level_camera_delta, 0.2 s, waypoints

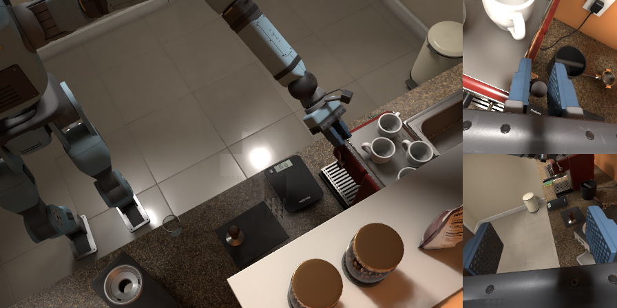R -629 860 262, 90 7 42, 41 15 -90, 94. L 226 1077 604, 57 51 -64, -71 -9 -70, 21. Camera 1435, -5 88 46, 100 6 0

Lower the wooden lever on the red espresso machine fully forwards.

R501500500 L486517525499513503479
